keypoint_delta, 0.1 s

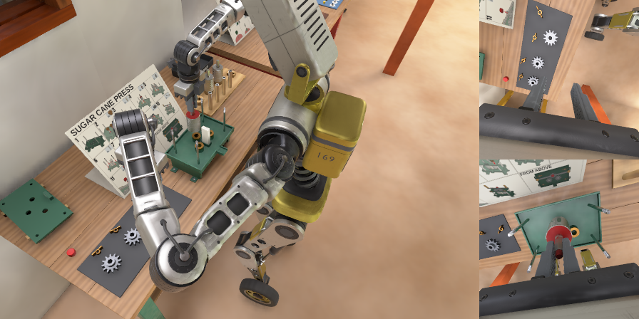R -129 734 798, 0 100 0, 47 0 88, 13. L -198 668 437, 0 100 0, 92 0 -40, 42. Base. Camera 975, 4 79 61, 100 -5 0

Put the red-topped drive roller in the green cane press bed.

R500504500506500511494500489 L501500500 B500500500
